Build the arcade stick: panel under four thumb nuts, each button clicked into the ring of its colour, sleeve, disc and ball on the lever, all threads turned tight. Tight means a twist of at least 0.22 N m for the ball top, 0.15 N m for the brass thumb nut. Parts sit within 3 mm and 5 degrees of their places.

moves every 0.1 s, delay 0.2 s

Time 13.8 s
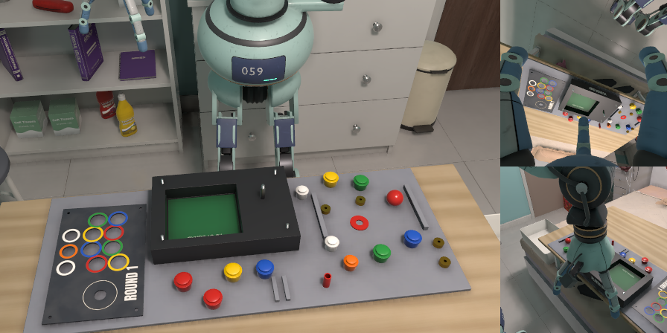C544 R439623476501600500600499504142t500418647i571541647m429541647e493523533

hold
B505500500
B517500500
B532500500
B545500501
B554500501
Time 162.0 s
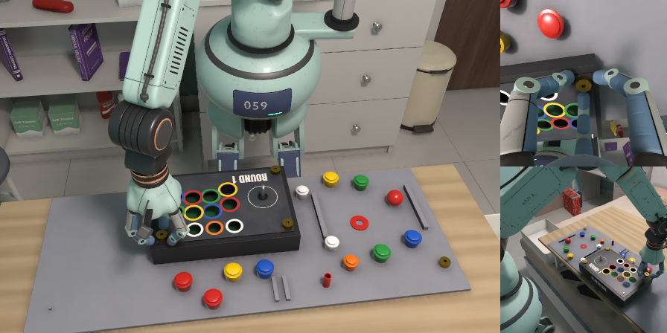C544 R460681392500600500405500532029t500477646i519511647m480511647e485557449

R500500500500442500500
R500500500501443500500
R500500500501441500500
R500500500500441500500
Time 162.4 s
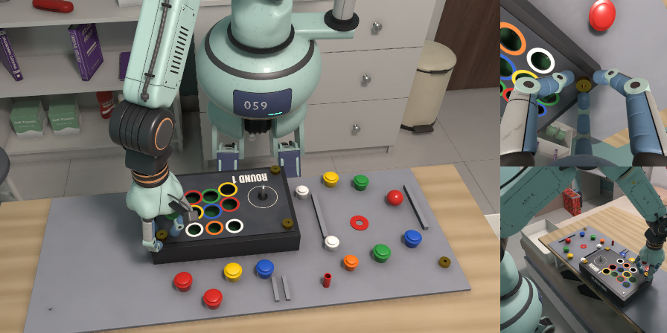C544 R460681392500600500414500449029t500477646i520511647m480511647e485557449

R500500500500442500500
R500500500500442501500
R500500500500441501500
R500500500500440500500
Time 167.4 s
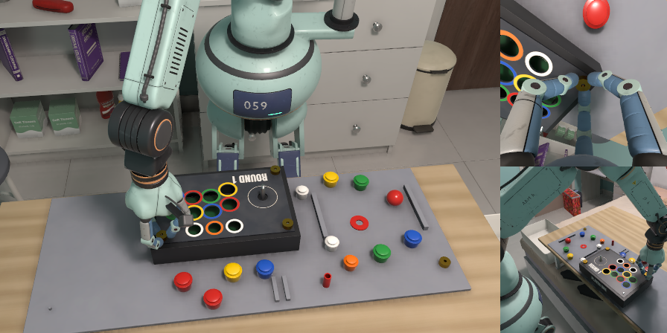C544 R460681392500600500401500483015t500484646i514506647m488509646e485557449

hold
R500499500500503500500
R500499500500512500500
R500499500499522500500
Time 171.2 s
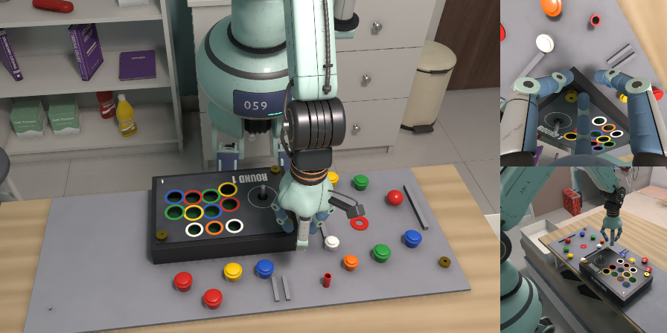C544 R527677389500600499412499452031t500476647i520512646m479512647e518552450

R559505498500470499500
R560505498500470499500
R560505498500471500500
R560505498500473500500
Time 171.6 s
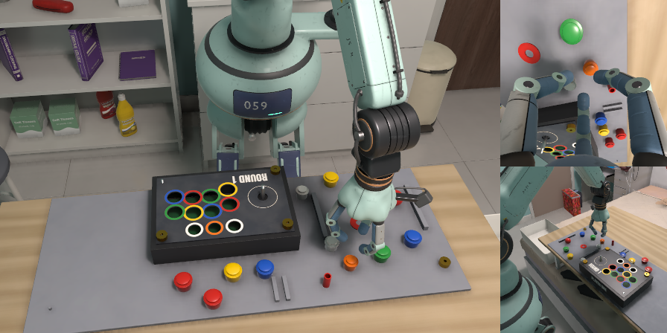C544 R556679388500600500448500414031t500476647i520512646m479512647e534559449

R559506498500476499500
R555510498500479499500
R549514498500481500500
R534519499500486500500
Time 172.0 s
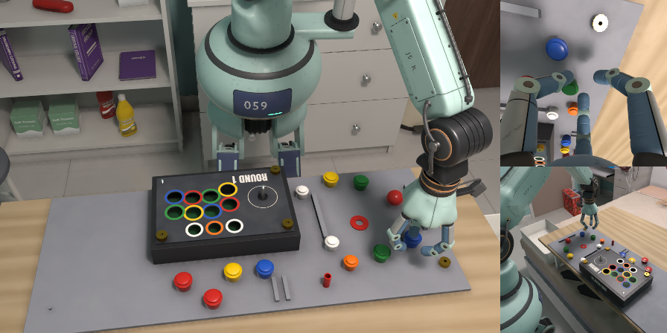C544 R582681387500600500485500401031t500476647i520512646m479512647e547570448

R517521500500492499500
R505513499
hold
R499501500
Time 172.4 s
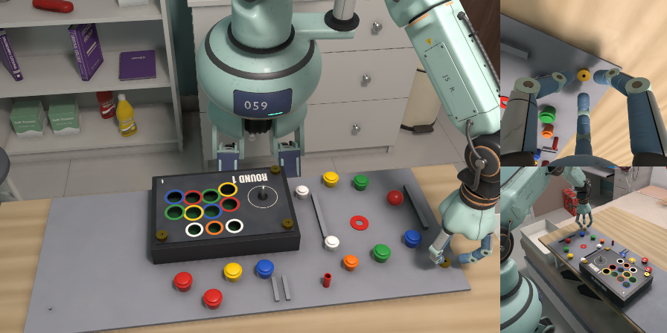C544 R594689387500600500503500400031t500476647i520512646m479512647e553579446

hold
hold
hold
R499507500
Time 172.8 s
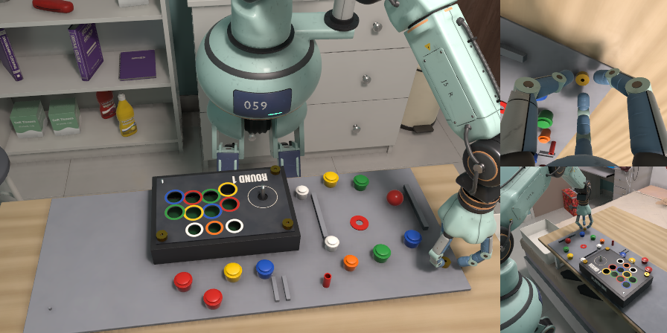C544 R594690387500600500503500400031t500476647i520512646m479512647e553579446

R498514501
R498511500
R499503500
R500500500
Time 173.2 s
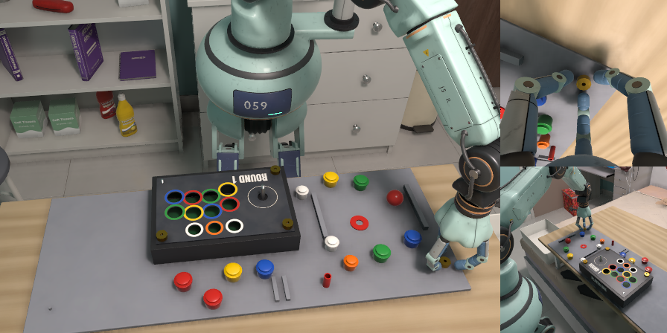C544 R593694387500600500503500400031t500476647i520512646m479512647e553581446

hold
Rt500505500i496498500m504498500
hold
Rt500506500m504498500
Rt500506500i496498500m504498500
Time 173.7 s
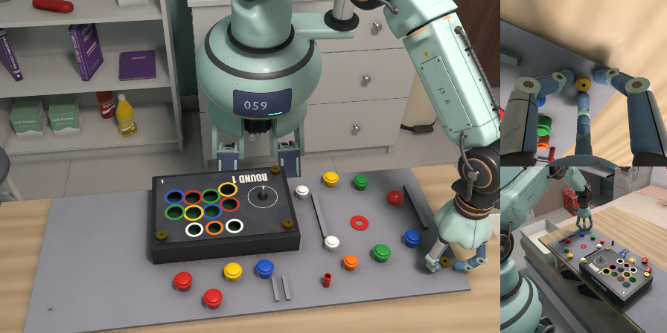C544 R593694387500600500503500400030t500477647i520511646m480511647e553581446

Rt500505500i496498500m504498500
Rt500506500m504498500
Rt500501500m501500500
Rt500505497i495497497m506496496
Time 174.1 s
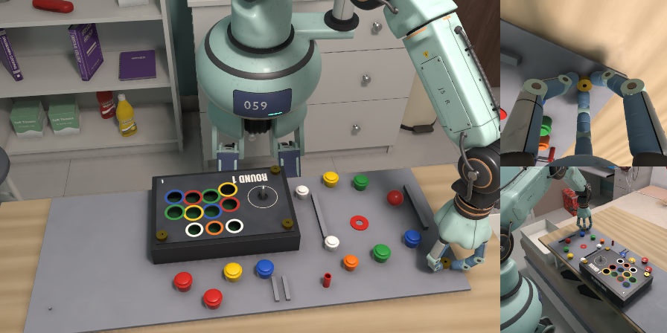C544 R593694387500600500503500400018t500485647i515509647m485509647e553581446

Rt500509495i489493494m512493493
Rt500513493i485491491m515490491
R500498500t500512494m514492492
R500487500
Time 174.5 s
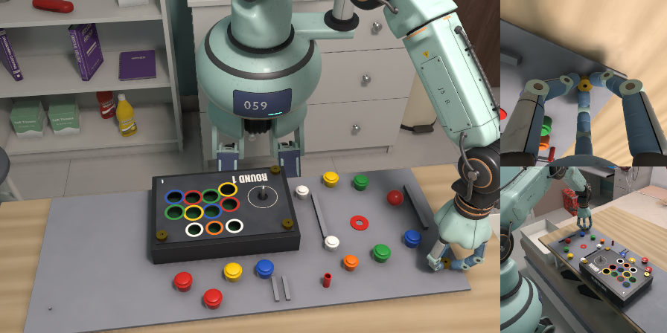C544 R593694387500600500503500400015t500486646i514508646m486508646e553581446

R499473500
R496458501
R490452504
R473461508
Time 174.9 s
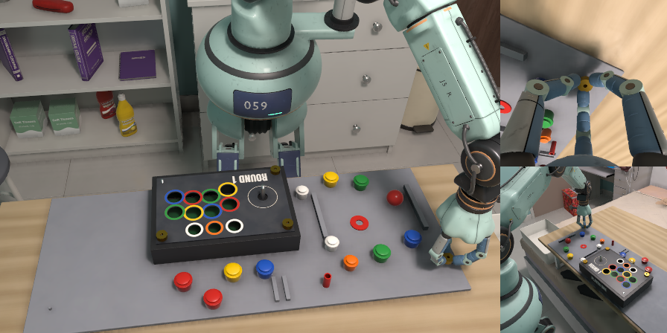C544 R593686387500600500503500400014t500487646i514509646m486507646e551574448

R457475513500499501500
R447488515500496501500
R443495517500491500500
R444499517501484500500
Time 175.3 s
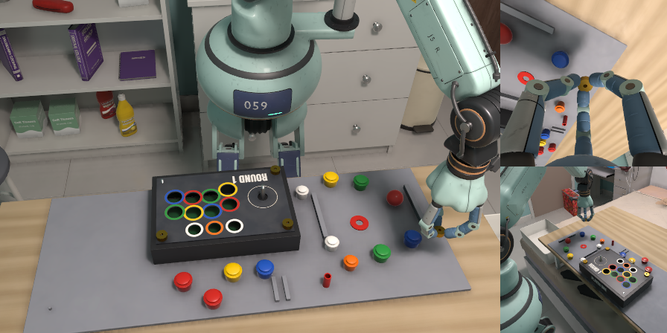C544 R583672390500600499503499400014t500487646i514509646m486507646e544561452

R444499516501477501500t500511495i486491492m514494493
R443499516500471501500
R444499517500468501500
R443499517501465501500
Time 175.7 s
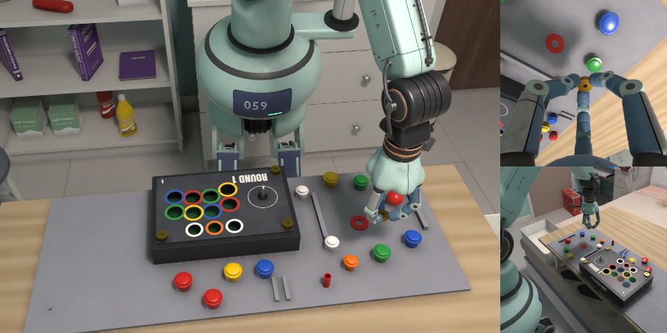C544 R558671398501600499526499403014t500487646i514509646m486508646e531549456

R443499517501462501500
R444499517500461501500
R445499516500460501500
R444499516500459502500
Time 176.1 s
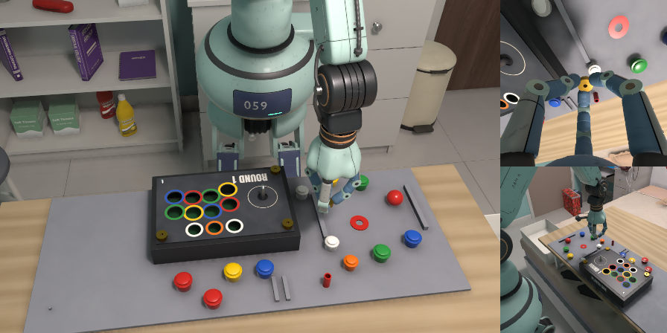C544 R530670406501600500575499434014t500487646i514508646m487508646e517541462

R444499517500459502500
R444499516500460501500
R443499517501460501500
R444499516500463501500
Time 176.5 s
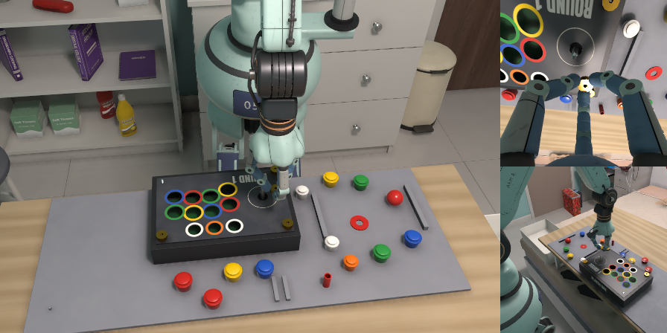C544 R506670413501600499599499488014t500487646i514508646m487508646e506537466

R443499517500465501500
R443499517500468502500
R445499516500473502500
R445500516501479501500
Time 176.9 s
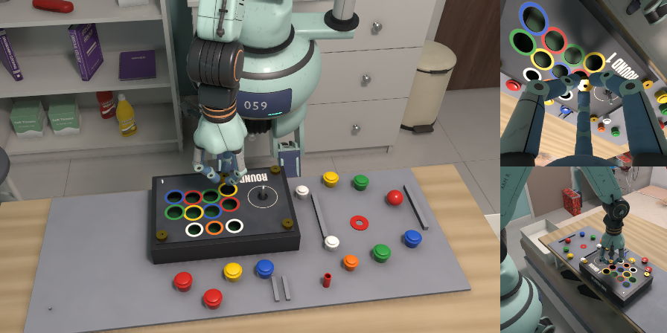C544 R482669421501600499592499540014t500487646i514508646m487508646e496536469

R450503515501486501500
R463509511500492501500
R478513506
R491510502
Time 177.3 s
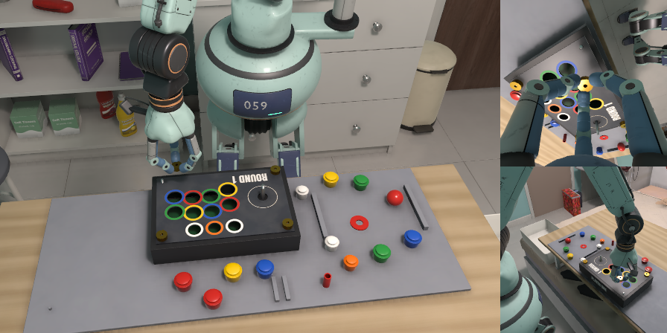C544 R460670427501600500577500564014t500487646i514508646m487508646e486537470

hold
R500500500
hold
R500501499
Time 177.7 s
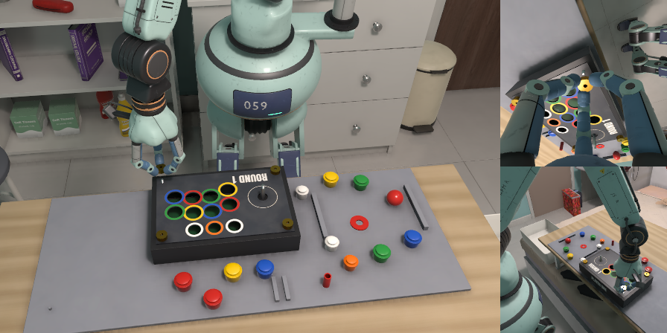C544 R456673428500600500576500565014t500487646i514508646m487508646e484539469

R500506498i485491491m514494493
R499511498
R499513499
R499512499
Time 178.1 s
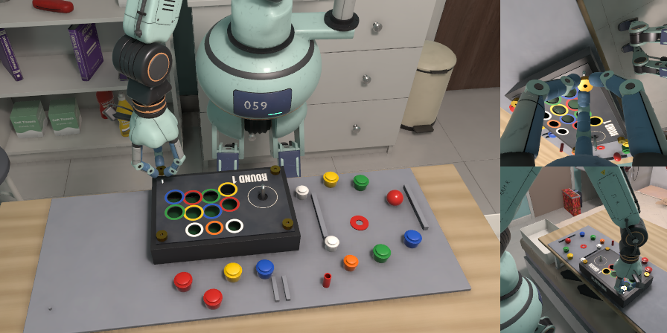C544 R456676428500600500576500564014t500487646i514508646m487508646e483540467

R500508500
hold
hold
hold
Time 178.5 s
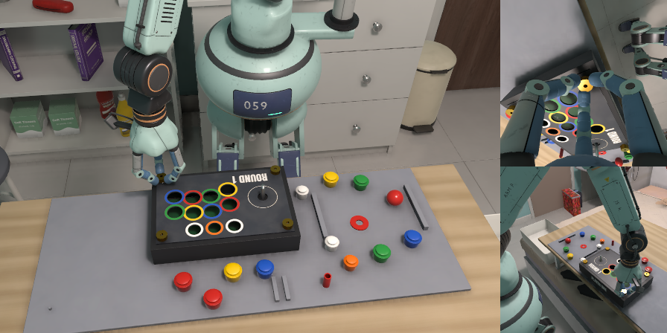C544 R456679428500600500576500564014t500487646i514508646m487509646e482542465

R500501500500502500500
R500503500500509500500
R500503500500529500500
R500501501500548499500
R500500501500558499500t501511494i484494491m512492493
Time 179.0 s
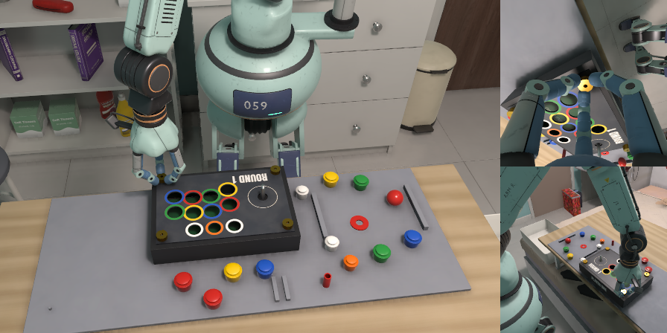C544 R456680428500600500583500556014t500487646i515508646m487509646e482543464

R500500501500560500500
R500500501500561500500i482497492m511489494
R501500501500560500500
R501500501500560499500
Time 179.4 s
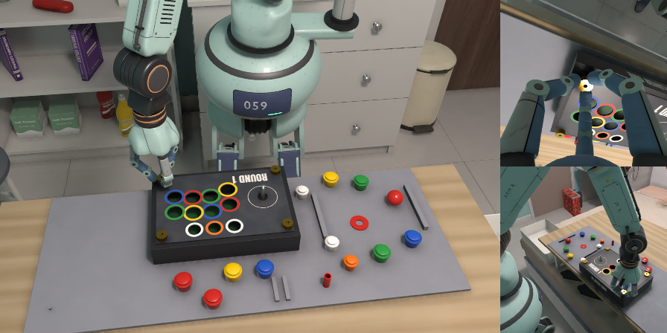C544 R455680428500600500599500485014t500487646i515506645m488510646e482543465

R501500501499560499500
R501500500499560500500
R501500500500561500500t501511495i485493492m514492492
R501500500500559499500
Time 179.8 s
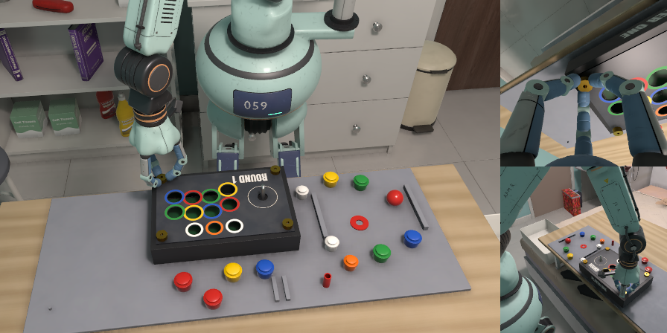C544 R456680429500600499541499409014t500487646i513509646m486508647e482542465

R501500500500561499500
R501500500500561499500t501510495i486492492m515494492
R501500499500560500500
R501500499500559500500
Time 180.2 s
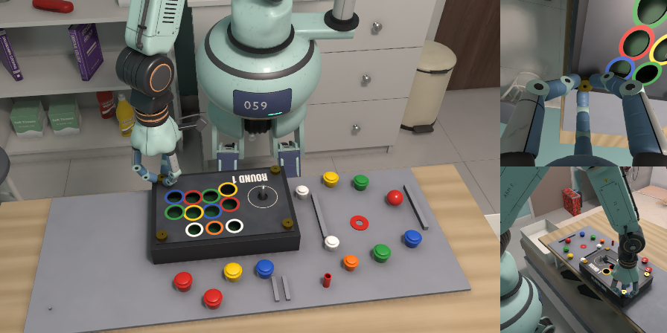C544 R456680429500600500454500411014t500487646i513510646m486507646e482542465

R501500499499559500500
R501500499499560499500
R500500499500560499500
R500500499500561499500
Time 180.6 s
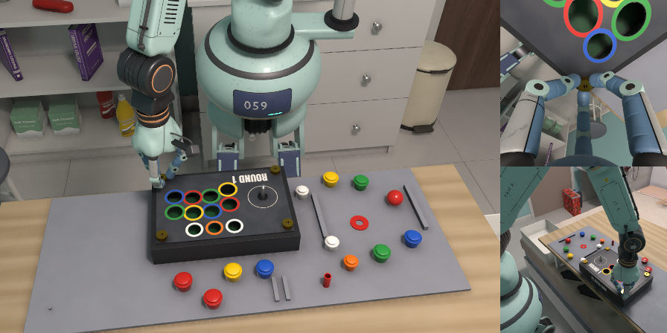C544 R457680428500600500402500478014t500487646i513509646m486508646e482542465

R500500499500560500500
R500500499500559500500
R500500499500560500500
R499500499500561500500
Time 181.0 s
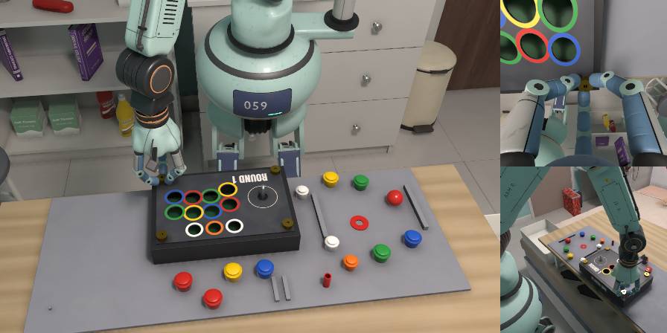C544 R457680428500600500422500562014t500487646i514509646m486508646e482543464

R499500500499561500500
R499500500499560500500t501510495i485491491
R499500500500556499500
R500500500500535500500
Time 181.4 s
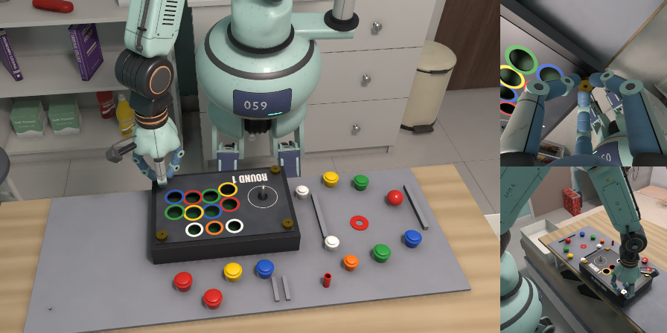C544 R456680428500600499500501600014t500487646i514509646m486508646e482543464

R500500500500513500500
Rt501508496i486495493m511493494
Rt501510495i484495492m513492493
Rt501506497i490497495m508495496
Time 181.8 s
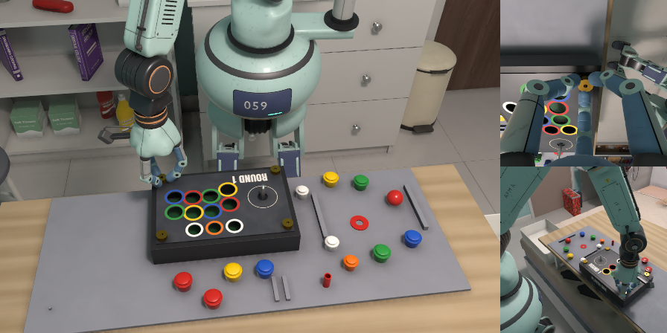C544 R456680428500600500542500591014t500487646i515507646m487509646e482543464

Rt500502499i497498499m503498499
R501500500500496500500t500499500i501500500m499501500
R500500500500477500500t500497500i503501500m497502500
R500501501500456501500t500495500i504502500m496503500
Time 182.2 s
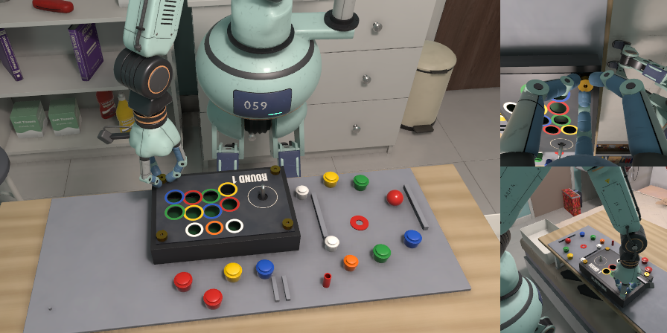C544 R456680428500600500541500591016t500486646i516508646m487509646e482543464

R500501501500446501500t500492500i505503500m494503500
R500500501500445500500t500494500i503502500m496501500
R500500500500444500500i500501500m498500500
R500500500500445501500
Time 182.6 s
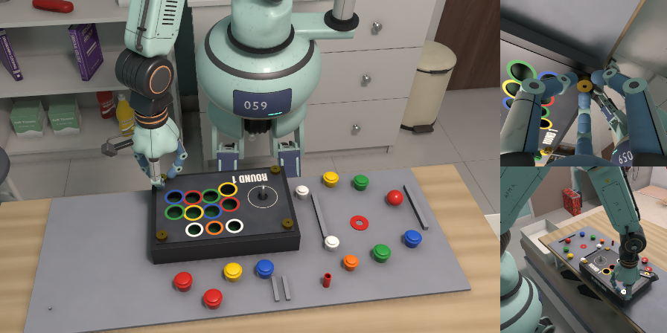C544 R456680428500600500478500598027t500479646i520510646m482512646e482543464

R500501501500443501500m500499500
R500500501500444500500
R500500500501444500500
R500500500501444501500
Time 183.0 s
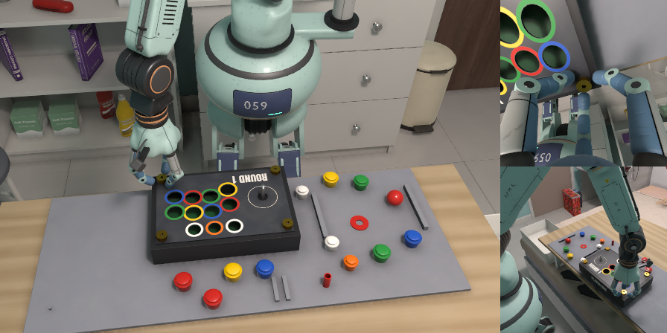C544 R456680428500600499419500559029t500478646i519511646m480512646e482543464

R500500500500443500500
R500500500500444500500
R500500500500444500500
R500500500500445500500
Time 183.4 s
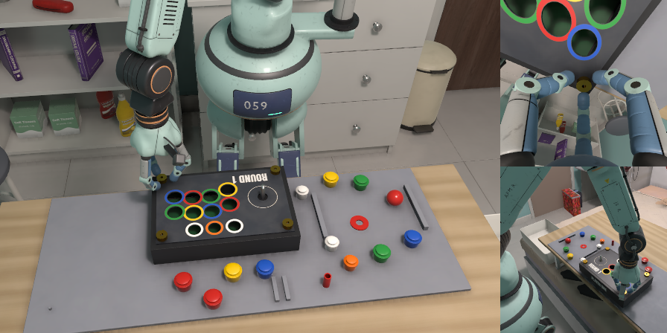C544 R456680428500600500405500469029t500478646i519511646m480511646e482543464

R500500500500444500500
R500500500500444501500
R500500500500444501500
R500500500501444501500
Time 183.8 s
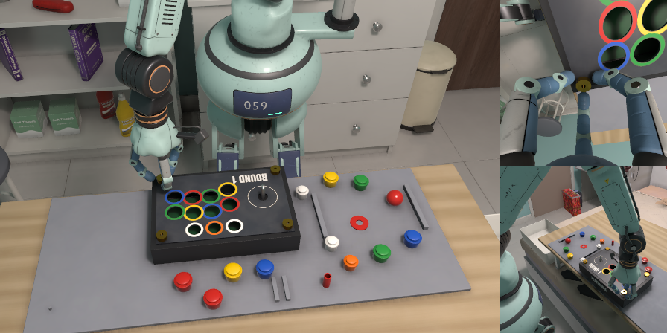C544 R456680428500600499459500409029t500478646i519511646m480511646e482543464

R500500500501444500500
R500500500500444500500
R500500500500444500500
R500500500500445501500
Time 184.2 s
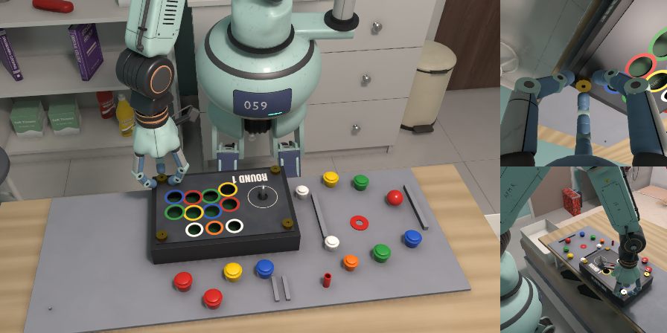C544 R456680428500600500540500408029t500478646i519511646m480511646e482543464

R500500500500443501500
R500500500501444500500
R500500500501444500500
R500500500500444501500
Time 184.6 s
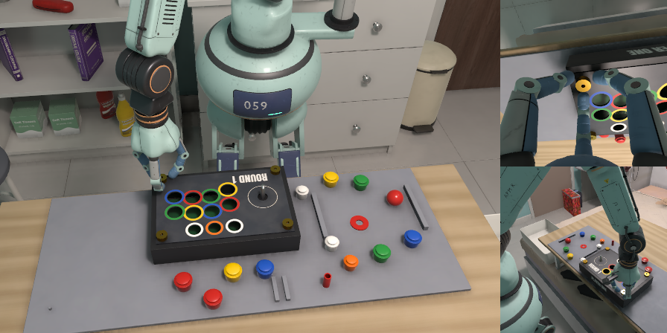C544 R456680428500600500595500468029t500478646i519511646m480511646e482543464

R500500500500444501500
R500500500500448500500
R500500500500467500500
R500500500500488500500
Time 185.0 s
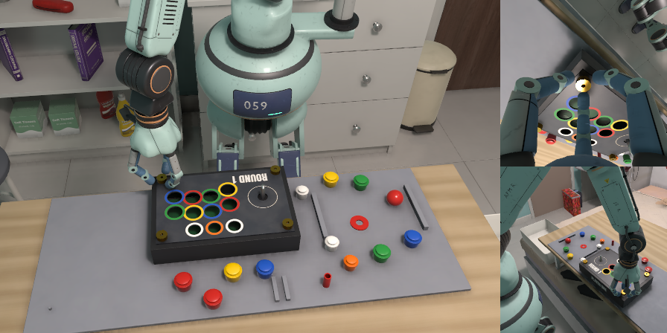C544 R456680428500600500587500548029t500478646i519511646m480511646e482543464

hold
hold
Rt500504500i497498500m504498500
hold
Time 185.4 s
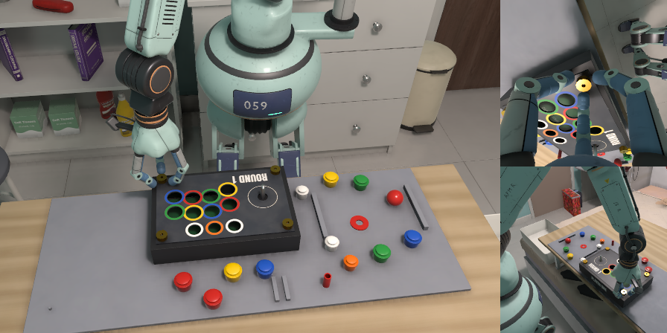C544 R456680428500600500576500565029t500478646i519511646m480511646e482543464

Rt500504500i497498500m504498500
Rt500504500i496498500m504498500
Rt500504500m504498500
Rt500504500i496498500m504498500
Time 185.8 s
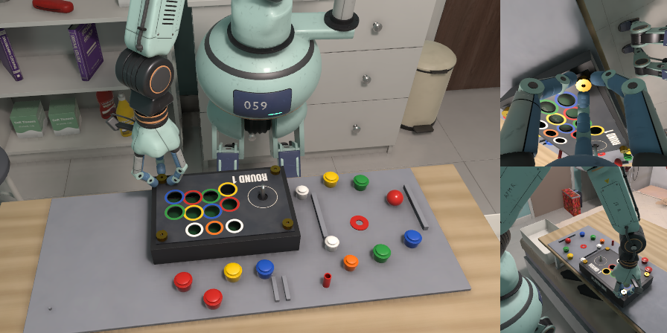C544 R456680428500600500576500565020t500482646i516509646m484509647e482543464

Rt500501499i499500499m501499499
Rt500505497i494496496m507496496
Rt500509495i488493493m512493492
Rt500512494i486492492m515491491
R500500500500504500500t500511495
R500500500500523500500m513492493
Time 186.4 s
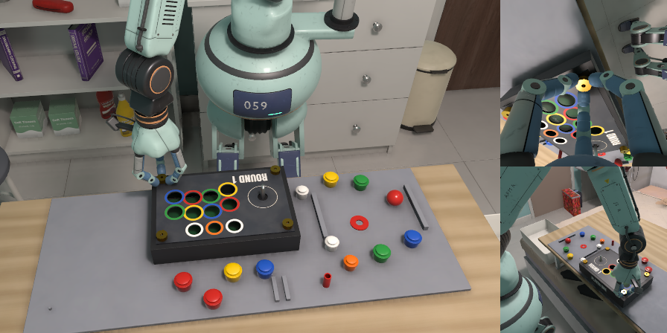C544 R456680428500600500576500565015t500484646i514508645m487508646e482543464

R500499500500544500500
R500499500500554500500
R500500500500556500500
R500500500499556499500
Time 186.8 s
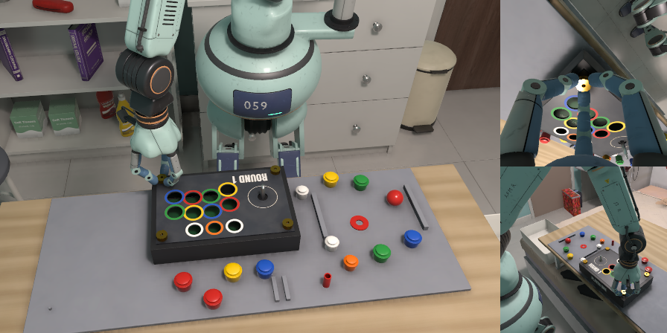C544 R456680428500600500599500516015t500484646i514508645m487508646e482543464

R500499500499557499500
R499499500500557500500
R500500500500555500500
R500500500500555500500
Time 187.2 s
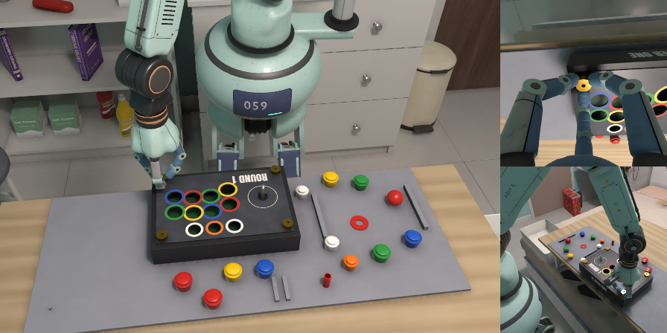C544 R456680428500600500578500437015t500485646i514508645m487508646e482543464

R500499501500556499500
R500499500500556499500
R500500500500557500500m513490492
R500500500499557500500
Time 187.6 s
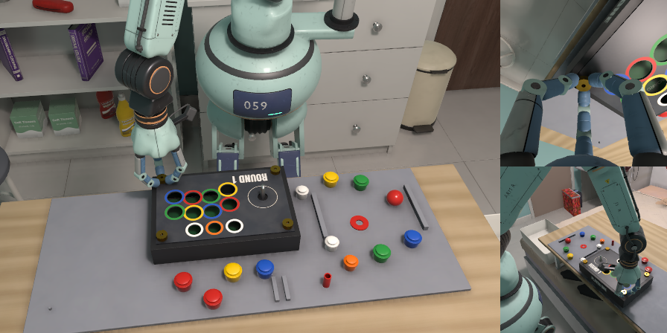C544 R456680428500600500507500400015t500485646i514508645m487508646e482543464

R500499500499557500500
R500499500500556499500
R501500500500556499500
R501499500499556500500
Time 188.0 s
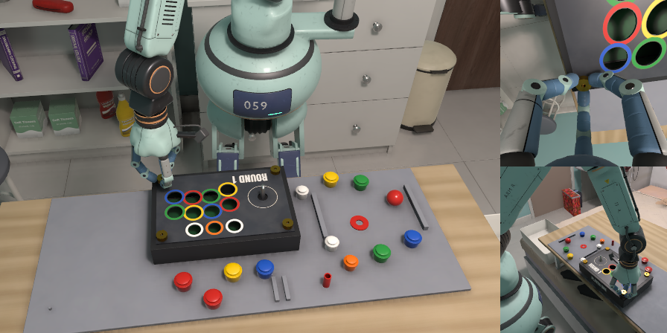C544 R456680428500600500438500422015t500484646i513508645m487508646e482543464

R501499500500556500500
R500500500500557500500
R500499500500557500500
R501499500499556500500
